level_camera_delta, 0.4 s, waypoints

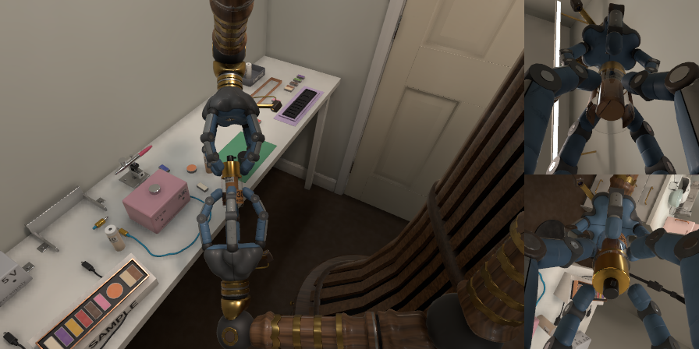R -54 503 510, 6 57 -82, -61 -63 -48, 62, tips 0 -41 179, 41 -1 178, 1 41 178, -42 0 179. L -51 541 456, -6 -57 82, -1 82 57, 38, tips 0 28 178, 29 1 178, 1 -29 178, -28 -1 177. Base. Camera 1548, 2 72 69, 100 -3 0

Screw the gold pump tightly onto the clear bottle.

R496473559505500501501t500500500i500500500m500501500r500500500 L500499500500500500485t500474485i459502472m502540475r537499476 B500500500
